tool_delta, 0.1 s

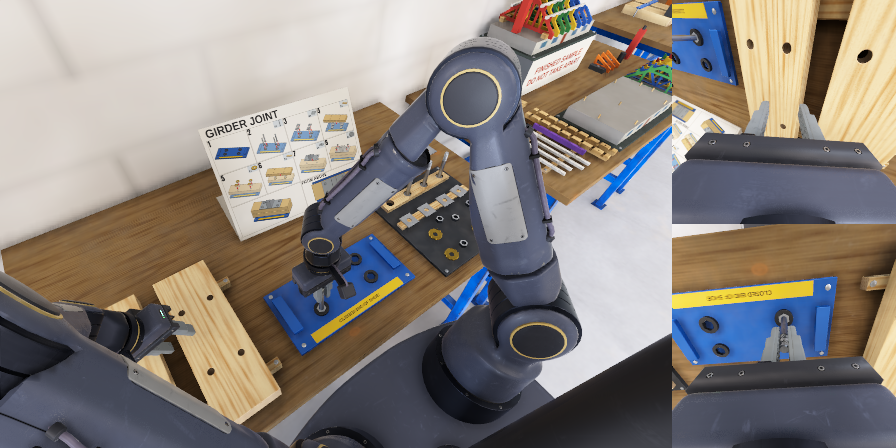R -8 685 388, 0 100 1, -81 0 -59, 11. L -278 664 275, 28 90 34, -76 42 -50, 42. Base. Camera 760, 3 76 65, 100 -3 0

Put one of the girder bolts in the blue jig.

R500500502500500500519 L500500500
